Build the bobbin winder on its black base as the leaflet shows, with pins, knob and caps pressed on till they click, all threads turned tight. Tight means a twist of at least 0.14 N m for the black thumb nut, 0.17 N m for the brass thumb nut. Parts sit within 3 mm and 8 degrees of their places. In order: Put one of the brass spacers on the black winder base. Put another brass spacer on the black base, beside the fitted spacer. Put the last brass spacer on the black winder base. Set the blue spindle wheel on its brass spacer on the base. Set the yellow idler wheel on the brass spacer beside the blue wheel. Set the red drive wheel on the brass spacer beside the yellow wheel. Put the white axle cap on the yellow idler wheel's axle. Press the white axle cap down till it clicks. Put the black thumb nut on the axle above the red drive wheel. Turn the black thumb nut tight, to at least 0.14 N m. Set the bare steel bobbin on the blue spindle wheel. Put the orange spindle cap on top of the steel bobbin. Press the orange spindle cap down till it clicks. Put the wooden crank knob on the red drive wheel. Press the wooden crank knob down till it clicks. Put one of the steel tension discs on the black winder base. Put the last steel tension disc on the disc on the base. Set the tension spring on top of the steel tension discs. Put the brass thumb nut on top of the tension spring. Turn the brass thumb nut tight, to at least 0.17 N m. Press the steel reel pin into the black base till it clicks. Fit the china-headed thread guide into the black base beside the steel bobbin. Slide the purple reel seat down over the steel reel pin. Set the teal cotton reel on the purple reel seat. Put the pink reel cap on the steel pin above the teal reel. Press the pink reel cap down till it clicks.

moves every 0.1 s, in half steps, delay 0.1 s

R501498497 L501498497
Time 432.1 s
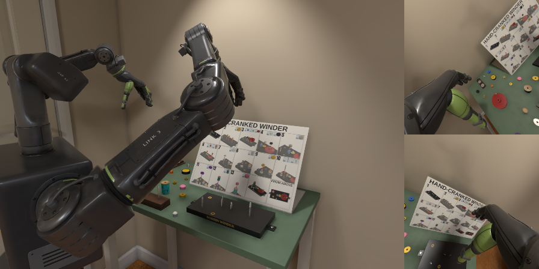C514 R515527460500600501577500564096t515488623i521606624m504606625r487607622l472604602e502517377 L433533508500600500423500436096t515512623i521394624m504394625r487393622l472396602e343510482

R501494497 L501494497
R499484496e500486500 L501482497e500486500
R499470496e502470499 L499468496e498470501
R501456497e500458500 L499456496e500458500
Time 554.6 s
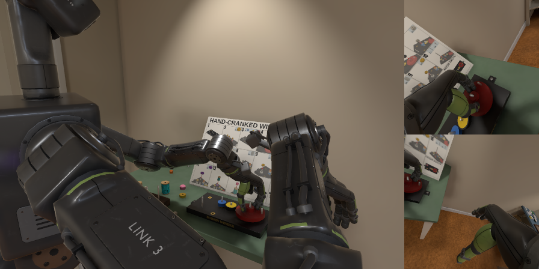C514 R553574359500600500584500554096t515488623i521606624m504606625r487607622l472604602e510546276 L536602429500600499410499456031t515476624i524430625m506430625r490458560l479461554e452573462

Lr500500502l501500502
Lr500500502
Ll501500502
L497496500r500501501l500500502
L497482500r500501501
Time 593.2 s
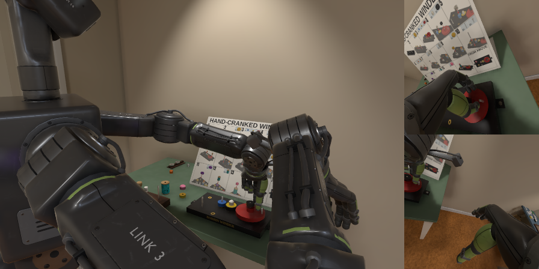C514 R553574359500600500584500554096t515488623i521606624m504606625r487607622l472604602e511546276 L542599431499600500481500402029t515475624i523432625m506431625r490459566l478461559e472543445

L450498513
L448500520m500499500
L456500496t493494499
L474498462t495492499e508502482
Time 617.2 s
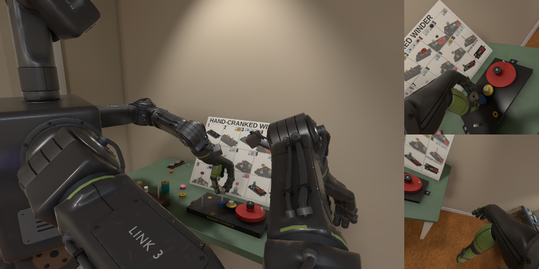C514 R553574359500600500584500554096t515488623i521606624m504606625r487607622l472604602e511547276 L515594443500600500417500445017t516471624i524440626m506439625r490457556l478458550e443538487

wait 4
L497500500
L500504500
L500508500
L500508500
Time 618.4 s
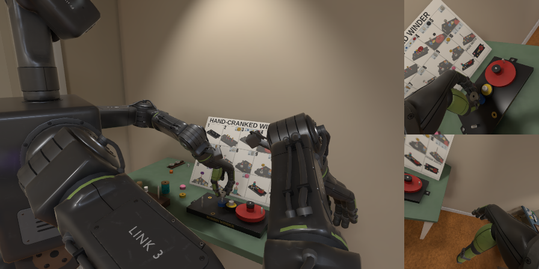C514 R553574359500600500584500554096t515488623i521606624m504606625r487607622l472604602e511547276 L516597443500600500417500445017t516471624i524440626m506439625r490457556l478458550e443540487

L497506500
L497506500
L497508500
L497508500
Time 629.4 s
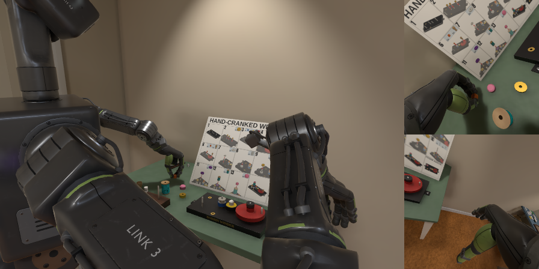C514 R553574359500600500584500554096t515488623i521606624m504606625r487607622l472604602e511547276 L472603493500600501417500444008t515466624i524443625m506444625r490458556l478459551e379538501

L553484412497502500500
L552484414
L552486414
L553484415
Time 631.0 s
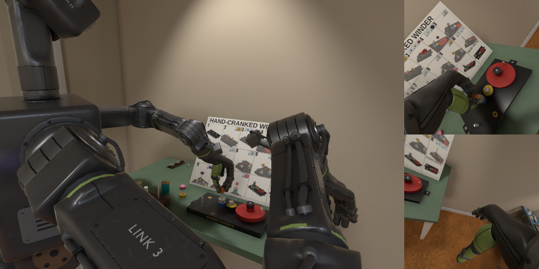C514 R553574359500600500584500554096t515488623i521606624m504606625r487607622l472604602e511546276 L515593442500600500417500445008t515466624i524443625m506444625r490457556l478458551e443541487

hold
hold
hold
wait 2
L497498503
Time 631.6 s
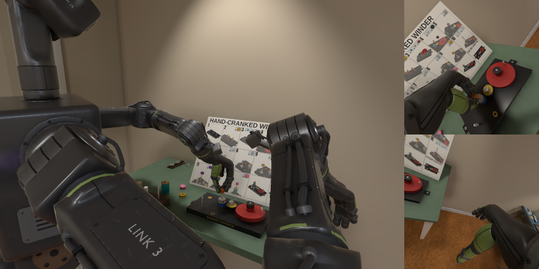C514 R553574359500600500584500554096t515488623i521606624m504606625r487607622l472604602e510546276 L515593442500600500417500445008t515466624i524443625m506444625r490457556l478458551e443541487

L496498504
hold
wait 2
Lt500489497
hold
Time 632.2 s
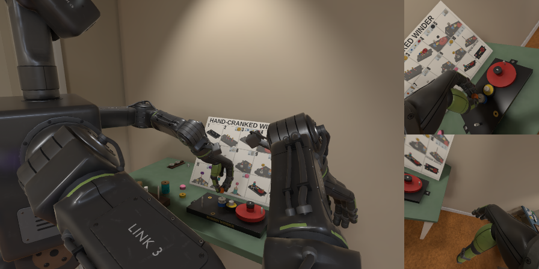C514 R553574359500600500584500554096t515488623i521606624m504606625r487607622l472604602e510546276 L515593443500600500417500445008t515466624i524443625m506444625r490457556l478458551e442541487

hold
L499502501
L499504501
L500508500
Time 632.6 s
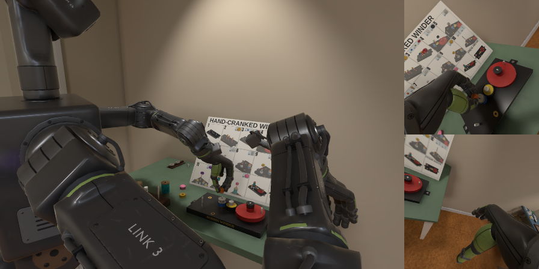C514 R553574359500600500584500554096t515488623i521606624m504606625r487607622l472604602e510546276 L515594443500600500417500445008t515466624i524443625m506444625r490457556l478458551e443541487

L500508500
L499508501
L499508501
L499508501
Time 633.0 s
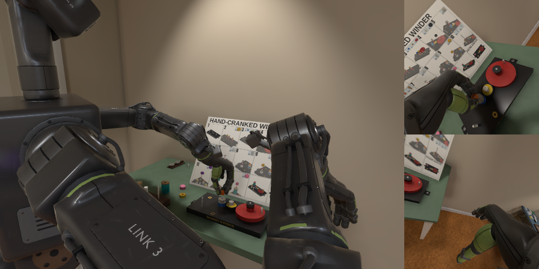C514 R553574359500600500584500554096t515488623i521606624m504606625r487607622l472604602e510546276 L515596443500600500417500445008t515466624i524443625m506444625r490457556l478458551e443542487

L497506500
L497504500
L497504500
L499506501
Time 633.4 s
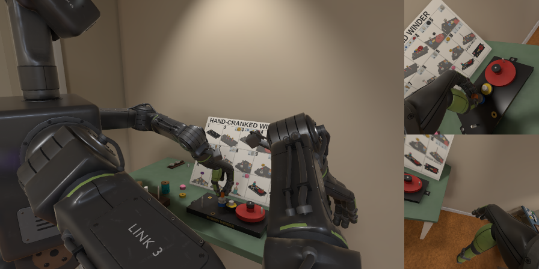C514 R553574359500600500584500554096t515488623i521606624m504606625r487607622l472604602e510546276 L515598443500600500417500445008t515466624i524443625m506444625r490457556l478458551e443543487

L499508501
L497508500
L497508500
L499498501
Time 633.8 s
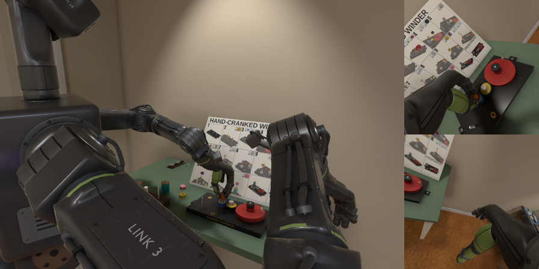C514 R553574359500600500584500554096t515488623i521606624m504606625r487607622l472604602e510546276 L516599443500600500417500445008t514466624i524443625m506444625r490457556l478458551e443544487

hold
hold
L497498500
hold
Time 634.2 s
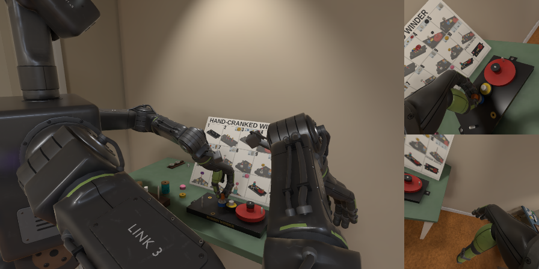C514 R553574359500600500584500554096t515488623i521606624m504606625r487607622l472604602e510546276 L516599443500600500417500445008t514467624i524444625m506445625r490457556l478458551e443544487

hold
Lt501491498i499504499m500503499
Lt500497499i500501499m500501499
Lt500501500i500499500m500499500
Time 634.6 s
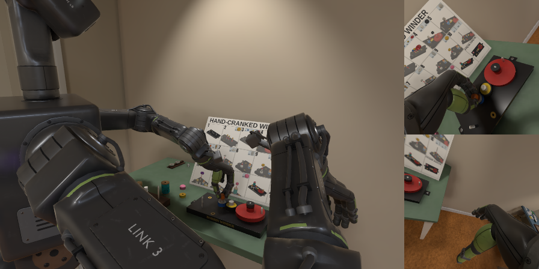C514 R553574359500600500584500554096t515488623i521606624m504606625r487607622l472604602e510546276 L516599443500600500417500445008t514467625i524443625m506444625r490457556l478458551e443544487

Lt500503500i500497500m500497500
Lt500505500i500495500m500495500
Lt501506500i500492500m500490500r500502504l501502503
Lt501503500i500494500m500493500r500501503l501503505
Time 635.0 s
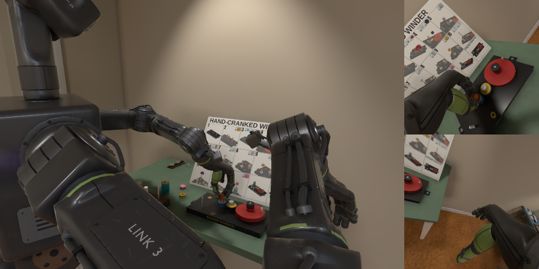C514 R553574359500600500584500554096t515488623i521606624m504606625r487607622l472604602e510546276 L516599443500600500417500445016t514471625i524439625m506440625r490457556l478458551e443544487

Lr500502507l501502506
L496496501501500499500t500499500r500500504
L496482501503500495500r500501502l500500504
L494468500506500486500r500500502l500500502
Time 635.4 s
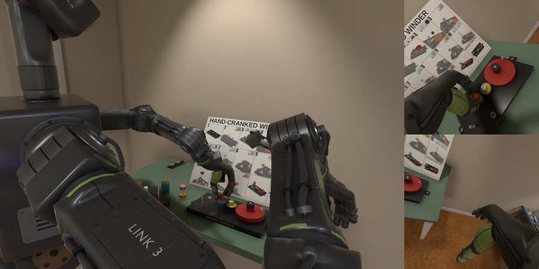C514 R553574359500600500584500554096t515488623i521606624m504606625r487607622l472604602e510546276 L515599443501600500417501445023t515473625i524435625m506434625r490459562l479461557e443544487

L493474498511500477500r500500502l500500502
L490488498514500471500r500500502
L490496498516500470500r500500502
L490496498517500468500e497514500
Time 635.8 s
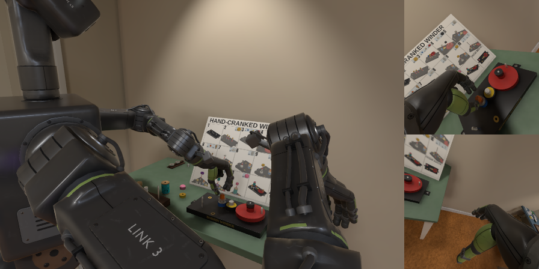C514 R553574359500600500584500554096t515488623i521606624m504606625r487607622l472604602e510546276 L515594443518598509419520446023t515472625i524435625m506434625r490459564l478461559e441544488

L490498498518500466500r500501501e499514499
L490498498516500467500r500501501
L490498498516500467500
L492500500516500470500
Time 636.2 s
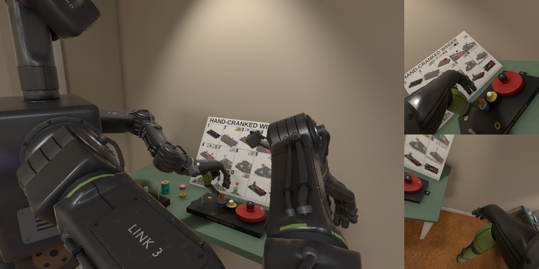C514 R553574359500600500584500554096t515488623i521606624m504606625r487607622l472604602e510546276 L514594443541589521427546450023t515472625i524435625m506434625r490460566l478461559e440548488

L493500498510500481500
hold
hold
L499498501
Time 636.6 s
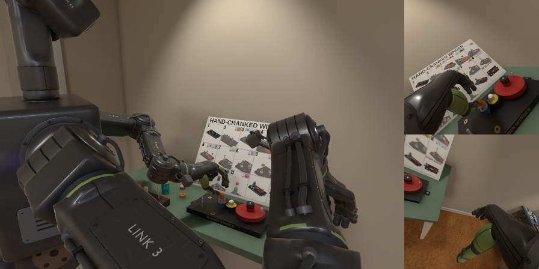C514 R553574359500600500584500554096t515488623i521606624m504606625r487607622l472604602e511546276 L514594443551582526433557453023t515472625i524435625m506434625r490460566l478461559e440552487

Li500499500
Lt515494500i501489502m501495502r500500501
Lt539476492i503465499m501472505r500500517l501501506
Lt550458477i503437483m500439496r496473548l497492530
Lt536445461i502438473m498428481r493421546l487458544
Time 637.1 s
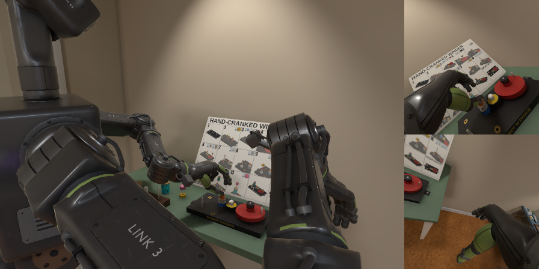C514 R553574359500600500584500554096t515488623i521606624m504606625r487607622l472604602e511546276 L514594443551582526433557453031t542460623i526412627m507418630r490461576l479461563e440552487

Lt504443456m498442472r493402516l479424524
Lt492463469i500482484m498470478r496425488l482430500
Lt493485487i499497497m499493494r499467482l492463489
Lt499501501i496510510m499509508r500489491l499491493
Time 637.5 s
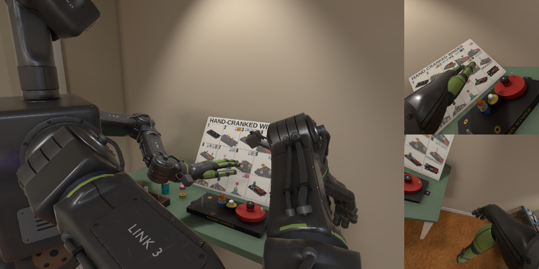C514 R553574359500600500584500554096t515488623i521606624m504606625r487607622l472604602e511546276 L514593443551582526433557453031t562399575i527359599m505349604r483364605l459388595e440552487

Lt498515511i490540526m499549522r501519512l501504503
Lt487528514i491571527m500591502r504567516l507538512
Lt474540508i495578514m502590468r507596484l516570493
Lt467542495i499552502m503557452r506576450l516566468
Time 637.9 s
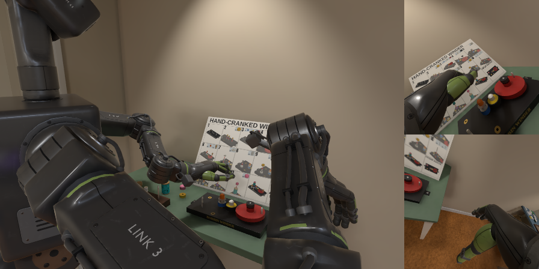C514 R553574359500600500584500554096t515488623i521606624m504606625r487607622l472604602e511546276 L514594443551582526433557453000t553418589i517410628m503421621r485404620l463408603e440552487

Lt476530493i500523497l507538459
Lt486517494r501505475l504509471
Li500504499m500501494r500500493l504500489
Lr500500498l501500495
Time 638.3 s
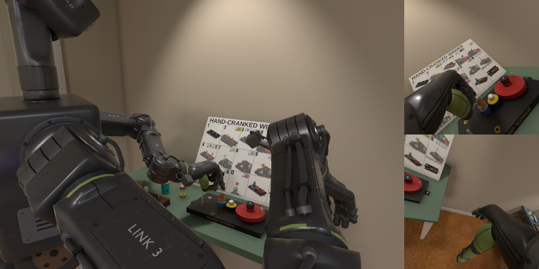C514 R553574359500600500584500554096t515488623i521606624m504606625r487607622l472604602e511546276 L514594443551582526433557453000t524454582i516447626m506457578r490460567l476461562e440552487

L497506500t498502499i501505499
L497512500501500499500
L497510500
hold
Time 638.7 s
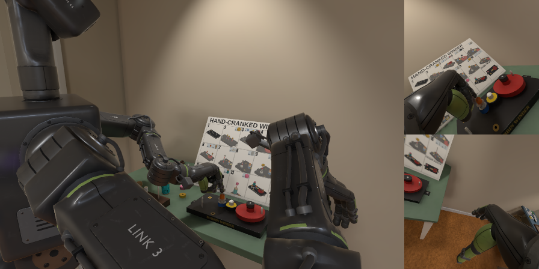C514 R553574359500600500584500554096t515488623i521606624m504606625r487607622l472604602e511546276 L514595443552582526433558453000t522456581i517452625m506457575r490460566l477461559e440553486

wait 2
L497500500
L496506498
L496512498
L497512500
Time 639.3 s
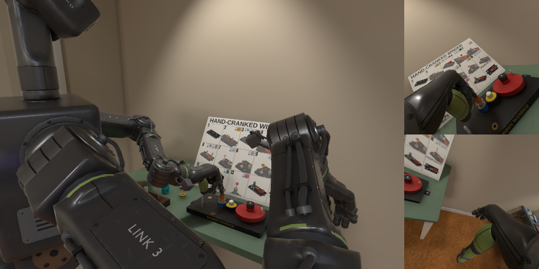C514 R553574359500600500584500554096t515488623i521606624m504606625r487607622l472604602e511546276 L514596442552582526433558453000t521456581i517452624m506457575r490460566l477461559e440554486

L496514501
L496518501
L496522501
L497524503
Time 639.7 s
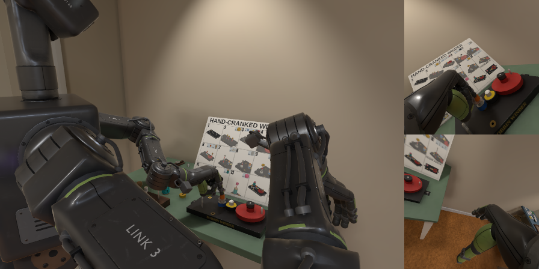C514 R553574359500600500584500554096t515488623i521606624m504606625r487607622l472604602e511546276 L513597442553581526434559453000t521456581i517449625m506457575r490460566l477461559e440555486

L498526504i500503499
L498526504
Li500504499
L500526506i501506498
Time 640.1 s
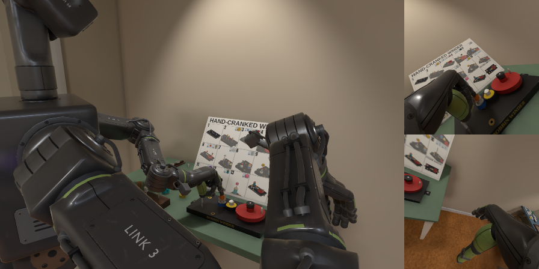C514 R553574359500600500584500554096t515488623i521606624m504606625r487607622l472604602e511546276 L513598442554580527434559454000t521456581i516446626m506457575r490460566l477461559e440556485

Li501507498
Li501508498
Li501509497
L502498506500500503500i502510497
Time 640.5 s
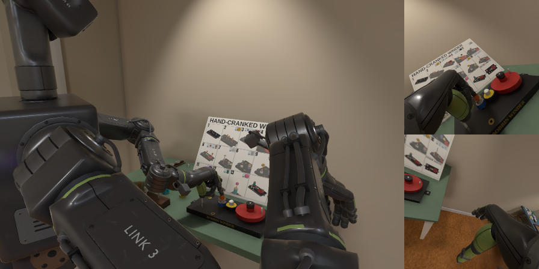C514 R552574359500600500584500554096t515488623i521606624m504606625r487607622l472604602e511546276 L513598441554580527434560454000t521456581i516447626m506457575r490460566l477461559e440556485

L505494509498498504500i502511496
L505484509i502509497
L501462504500500503500i501507497
L499456501i500502499e504472507
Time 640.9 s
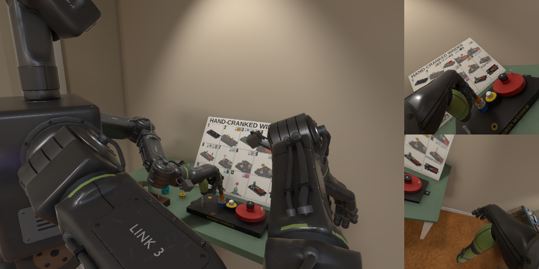C514 R553574359500600500584501554096t515488623i521606624m504606625r487607622l472604602e511546276 L514596443552581526434558453000t521456581i518457623m506457575r490460566l477461559e440555486

L497474500i499498501
Li499494503
hold
hold
Lt500499502i499495502
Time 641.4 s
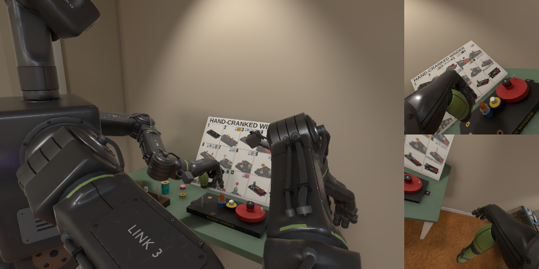C514 R553574359500600500584500554096t515488623i521606624m504606625r487607622l472604602e511546276 L514591443552581527433558453000t521456581i518454624m506457575r490460566l477461559e440551487

Lt499501515i498481504m500499511
Lt497517537i500463505m499488533
Lt494545541i504452500m499458547l501500500
Lt495551527i507461497m500445539
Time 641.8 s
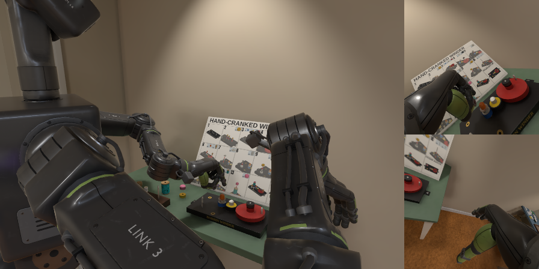C514 R553574359500600500584500554096t515488623i521606624m504606625r487607622l472604602e511546276 L514591443552581527433558453000t520458597i516436628m506456588r490460566l477461559e440552487

Lt497540507i506477496m501451518
Lt499519498i504487496m501472502
Lt500508498m501488499
hold
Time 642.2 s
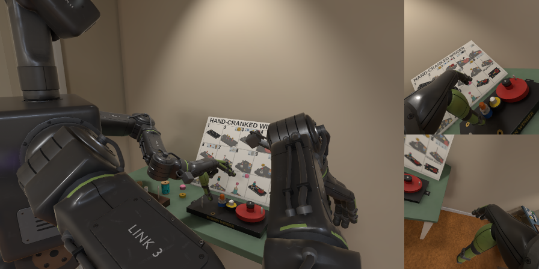C514 R553574359500600500584500554096t515488623i521606624m504606625r487607622l472604602e511546276 L514591443552581527433558453096t515509624i523397625m506398626r490460566l478461559e440552487

hold
L480498510498506504500t500496501i501500500m500502500
L462500520500512508500t500483502i500509500m500512500
L452502527501516510500
